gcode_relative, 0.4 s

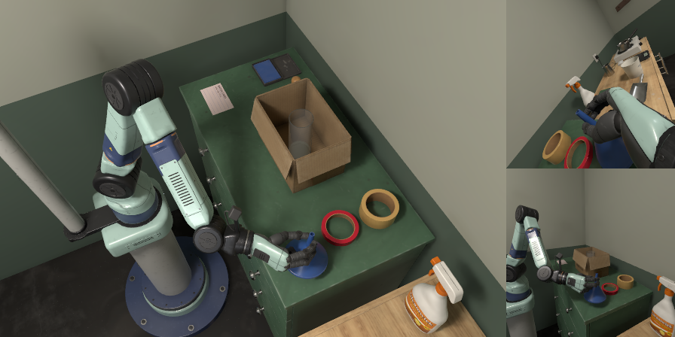R 400 -436 1026, 97 4 -25, 5 -100 5, 12, tips 16 34 124, 24 61 125, 6 61 125, -10 40 61, -21 40 55. Camera 151 -807 2014, 18 52 -83, 91 -40 -6

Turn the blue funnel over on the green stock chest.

G91 G1 X13.9 Y-1.3 Z6.9 A-4.7 B14.6 C-4.7 S0.0
M100 (ring) -0.9 0.9 -2.1
M100 (little) -0.6 0.2 -2.3
